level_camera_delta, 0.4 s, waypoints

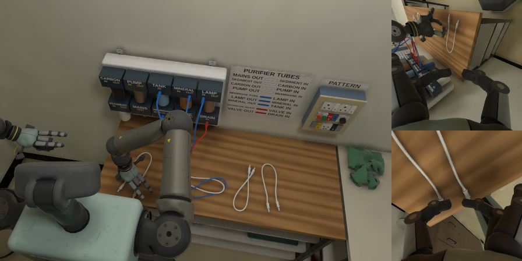R -274 1267 570, 3 100 -4, 76 -5 -65, 18, tips 0 -19 129, 23 102 129, 0 17 131, -23 101 131. L -572 1077 638, 71 71 3, -70 70 11, 18, tips 0 18 128, 23 -103 129, 0 -17 130, -23 -103 129. Base. Camera 1329, 1 83 56, 100 -2 0

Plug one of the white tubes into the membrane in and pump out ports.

R498497502499499500501t500500500i500500500m500500500r500502498 L500500500500500500501t500500500i500500500m500500500r500500500 B500500500
